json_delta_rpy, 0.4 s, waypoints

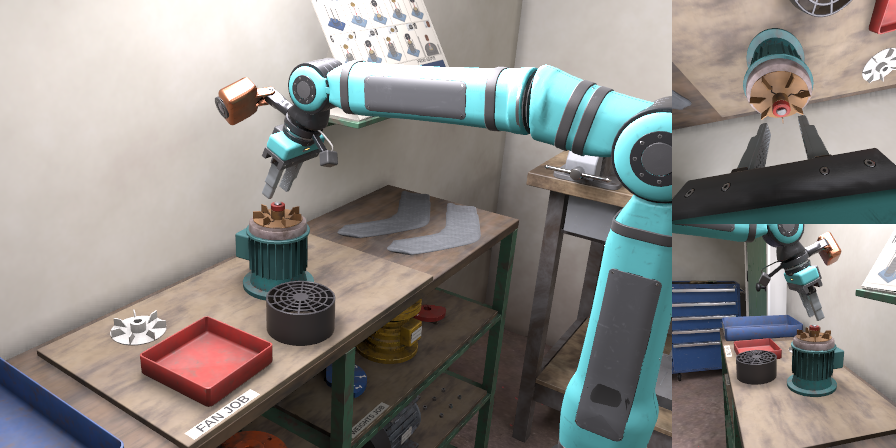R 678 4 216, 42 0 -91, 0 100 0, 40. Camera -101 936 654, 52 -76 -39, -82 -58 2

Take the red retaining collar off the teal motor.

{"arm": {"position": {"x": -0.6, "y": 0.2, "z": -26.5}}}
